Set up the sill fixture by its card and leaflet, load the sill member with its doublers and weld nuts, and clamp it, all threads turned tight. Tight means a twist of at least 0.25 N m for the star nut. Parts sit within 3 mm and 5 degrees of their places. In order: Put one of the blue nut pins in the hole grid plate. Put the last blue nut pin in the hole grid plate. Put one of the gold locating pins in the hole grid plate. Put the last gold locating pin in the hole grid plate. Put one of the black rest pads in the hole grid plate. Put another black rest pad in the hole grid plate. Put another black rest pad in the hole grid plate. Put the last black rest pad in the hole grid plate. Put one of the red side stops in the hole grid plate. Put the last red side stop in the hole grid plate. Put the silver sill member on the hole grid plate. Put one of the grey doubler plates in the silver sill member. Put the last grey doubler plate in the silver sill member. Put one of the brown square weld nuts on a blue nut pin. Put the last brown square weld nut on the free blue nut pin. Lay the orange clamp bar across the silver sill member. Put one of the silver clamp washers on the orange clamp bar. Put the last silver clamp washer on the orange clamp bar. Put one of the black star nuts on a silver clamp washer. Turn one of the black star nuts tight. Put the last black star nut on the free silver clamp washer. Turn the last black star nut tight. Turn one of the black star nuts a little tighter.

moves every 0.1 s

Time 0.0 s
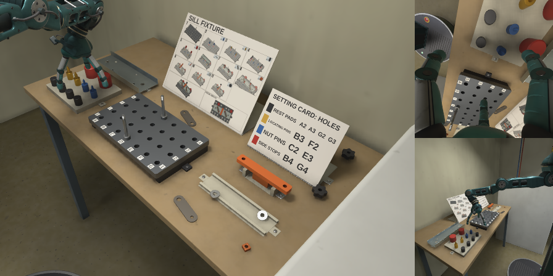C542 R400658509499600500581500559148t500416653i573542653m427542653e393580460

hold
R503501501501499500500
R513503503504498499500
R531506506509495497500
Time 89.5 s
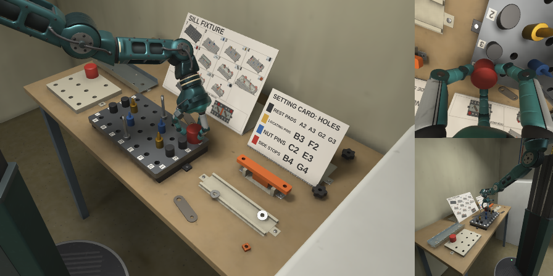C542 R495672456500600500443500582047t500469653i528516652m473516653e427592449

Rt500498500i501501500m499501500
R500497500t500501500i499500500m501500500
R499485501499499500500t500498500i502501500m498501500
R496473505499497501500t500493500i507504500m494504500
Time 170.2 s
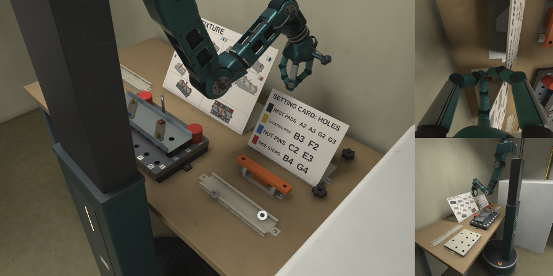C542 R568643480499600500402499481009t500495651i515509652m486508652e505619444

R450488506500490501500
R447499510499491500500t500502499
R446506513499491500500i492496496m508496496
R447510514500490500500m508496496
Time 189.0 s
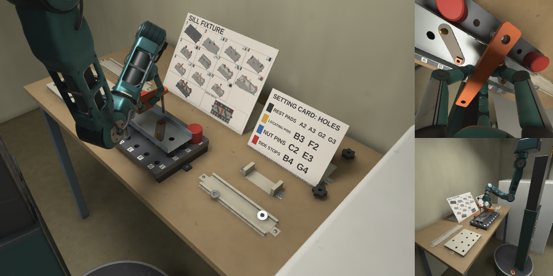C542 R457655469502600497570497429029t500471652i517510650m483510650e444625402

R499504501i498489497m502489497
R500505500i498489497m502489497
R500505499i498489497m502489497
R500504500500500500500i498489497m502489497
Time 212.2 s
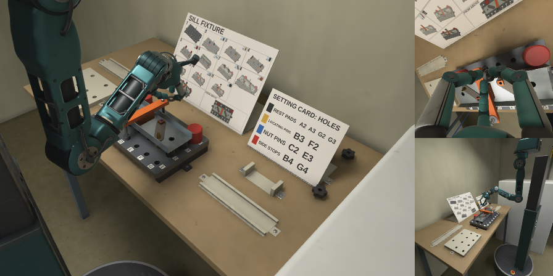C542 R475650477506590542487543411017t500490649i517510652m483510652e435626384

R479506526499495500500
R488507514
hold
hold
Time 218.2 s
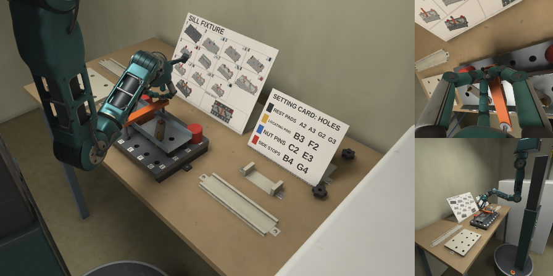C542 R469656484504591542491542410017t500490649i517510652m483510652e437626386

R500509500
R500506500
R500503500
Rt500496501i493496496m507496496
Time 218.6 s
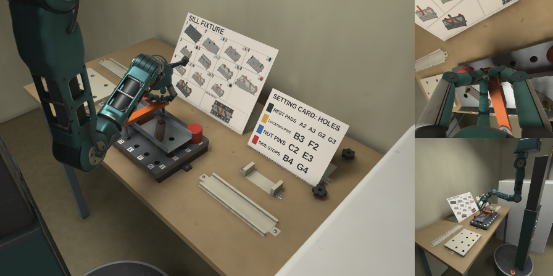C542 R469658484504591542491542410017t500490649i517510652m483510652e437626386

R500500500t500489503i500500499m500500499
R500499500t500485503i505503500m495503500
R500498500i506504501m494503501
R500498500t500493501m494503501
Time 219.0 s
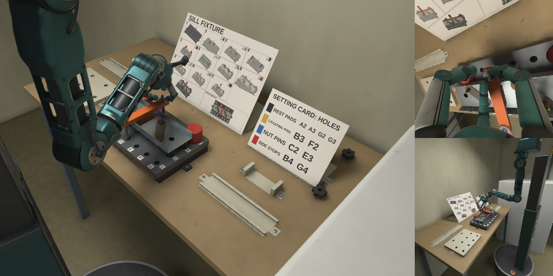C542 R469657484504591542491542410033t500475652i521512652m479512652e437626386

R500498500
R500498500m499501500
hold
hold
hold
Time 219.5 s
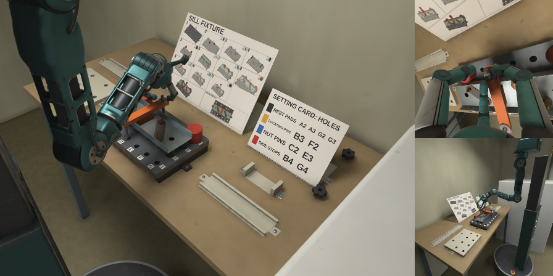C542 R469656484504591542491542410037t500474652i523513653m477513653e437626386

R500490498500500499500t500495500i504502500m496502500
R500479495
R500471486500501497500
R499469478499502496500
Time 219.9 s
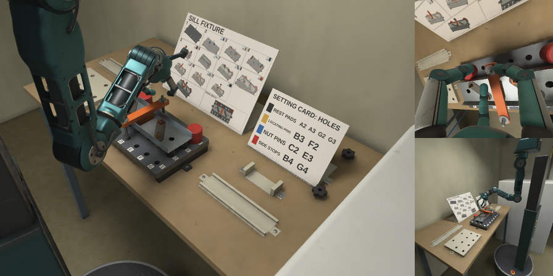C542 R469651483505591542492542410044t500469652i526515653m474515653e436626385

R499474477498501496500
R499481482499501498500
R500491490
R500497497
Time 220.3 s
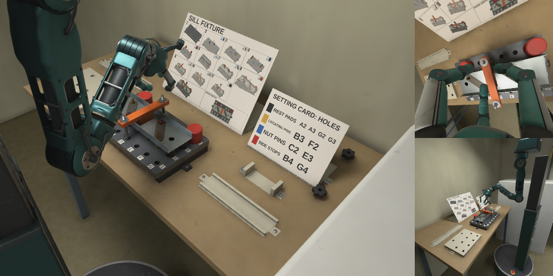C542 R468640474510591541492542410046t500469652i527515653m473515653e435625382

hold
hold
hold
B501500500
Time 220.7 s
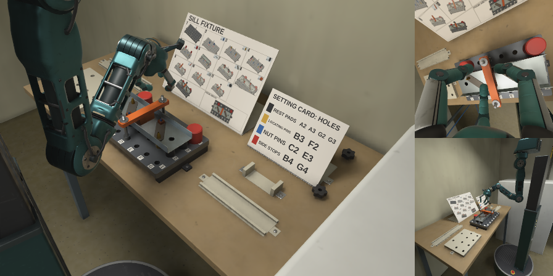C542 R468640474510591541492541409046t500469652i527515653m473515653e435626382

B507500504
B520500512
B535501521
R504503504499500500500 B547501529
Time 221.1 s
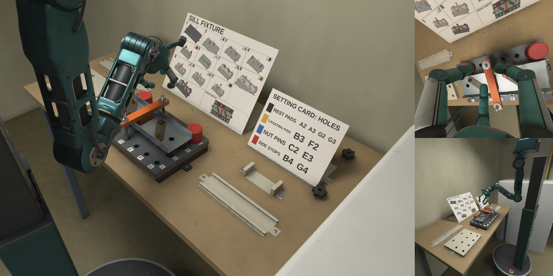C542 R471640478509591541495542409046t500469652i527515653m473515653e441625387

B556502534
B561502537
B563502537
B560502534
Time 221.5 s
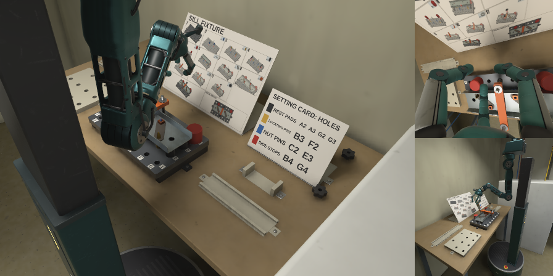C542 R482641499505591541504541409046t500469652i527515653m473515653e460626403

B553502531
B543501525
B531501516
R499499497 B517501509
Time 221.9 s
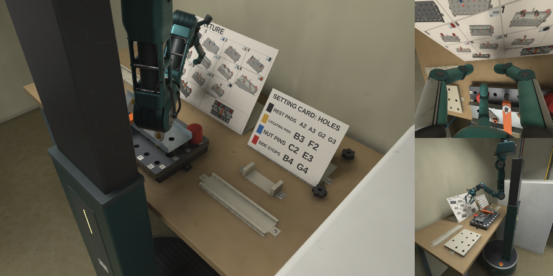C542 R488641515501591541511541409046t500469652i527515653m473515653e473626417

hold
hold
R497499497
hold
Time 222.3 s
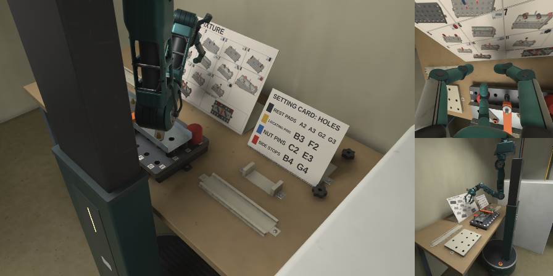C542 R487640514502591542511541410046t500469652i527515653m473515653e474626418

hold
hold
hold
hold
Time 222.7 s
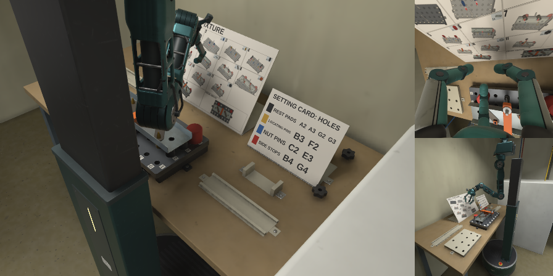C542 R488641515501591541511541409046t500469652i527515653m473515653e474626418

B500500500
R500503500
R501510501e500509500
R501519500e500518499
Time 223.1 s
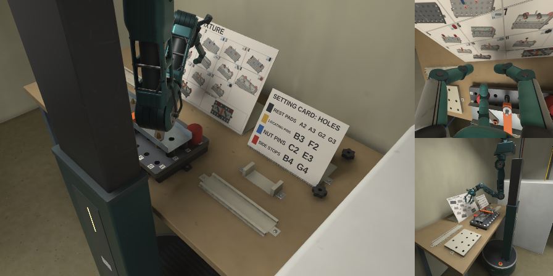C542 R488642515502591542511541410046t500469652i527515653m473515653e474626418

R500525500e500523499
R499526500e500522498
R499523499e500521499
R500517499e500521502
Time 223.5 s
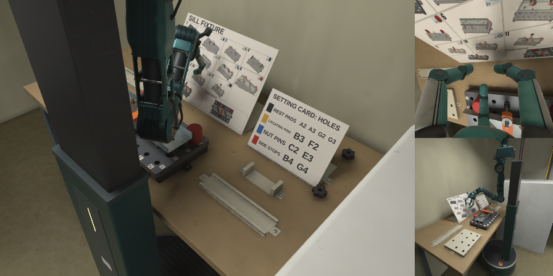C542 R487652515502591541511541409046t500469652i527515653m473515653e474636417

Re501514503
hold
hold
hold
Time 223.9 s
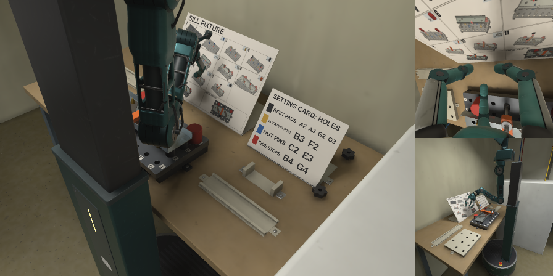C542 R488654515502591541511541410046t500469652i527515653m473515653e474639418

hold
R512493498497498494500
R525485496494496487500
R537477495491494481500
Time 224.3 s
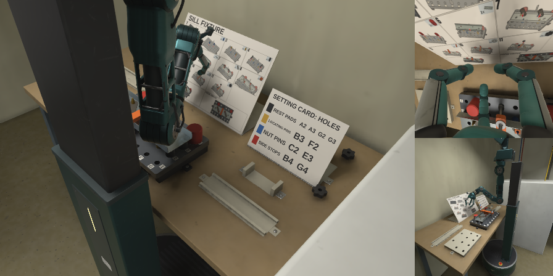C542 R493651514508592538517536408046t500469652i527515653m473516653e475640422

R542473494489493478500
R545470493488493477500
R546470491488493476500
R546470491488493476500
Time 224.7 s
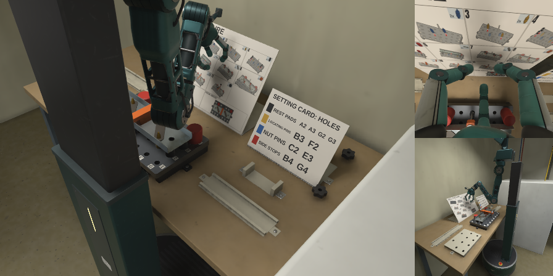C542 R512639511535590526535513407046t500469652i527516653m473516653e481639438

R545471491488493476500
R545470491488493475500
R545471491489493475500
R545471489489493475500
